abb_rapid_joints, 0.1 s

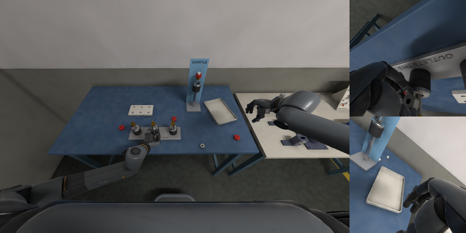R joints -19 94 -2 124 55 -41 47, 501 -401 223, 0 1 -100, 100 0 0, 43, tips 16 17 123, 26 77 124, 6 76 124, -13 40 67. L joints 9 55 -67 111 -43 -35 -46, 493 131 91, 100 0 0, 0 54 84, 19, tips 16 -29 123, 25 -65 125, 6 -64 124, -14 -43 57. Torso joints 798. Base. Head 0 52. Camera 125 0 696, 62 0 -79, 0 -100 0
T_ROB_R: MoveAbsJ [-19.1,94.1,-1.8,124.4,55.0,-41.2,47.0], vmax, fine, tool0;
T_ROB_R: g_MoveTo 42.6;
T_ROB_R: Set_thumb [16.5,17.3,123.4];
T_ROB_R: Set_index [26.3,76.6,124.3];
T_ROB_R: Set_middle [5.6,76.2,124.4];
T_ROB_R: Set_ring [-13.1,40.1,66.7];
T_ROB_L: MoveAbsJ [9.3,55.5,-66.6,110.5,-43.2,-35.5,-46.5], vmax, fine, tool0;
T_ROB_L: g_MoveTo 19.3;
T_ROB_L: Set_thumb [15.7,-28.6,123.0];
T_ROB_L: Set_index [25.2,-65.1,124.5];
T_ROB_L: Set_middle [5.6,-63.7,123.5];
T_ROB_L: Set_ring [-13.6,-43.1,56.6];
Set_torso [798.2];
Set_base [0.0,0.0,0.0];
Set_head [0.0,51.9];

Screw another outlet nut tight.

T_ROB_R: MoveAbsJ [-19.0,94.1,-2.0,124.3,55.0,-41.0,47.0], vmax, fine, tool0;
T_ROB_R: g_MoveTo 42.8;
T_ROB_R: Set_thumb [16.8,16.7,123.6];
T_ROB_R: Set_index [26.2,76.6,124.2];
T_ROB_R: Set_ring [-13.2,40.1,66.2];
T_ROB_L: MoveAbsJ [16.4,52.1,-74.6,112.7,-31.0,-55.2,-70.2], vmax, fine, tool0;
T_ROB_L: g_MoveTo 4.1;
T_ROB_L: Set_thumb [16.9,-38.2,120.9];
T_ROB_L: Set_index [24.2,-57.8,122.6];
T_ROB_L: Set_middle [5.6,-61.6,122.7];
T_ROB_L: Set_ring [-13.5,-43.2,56.7];
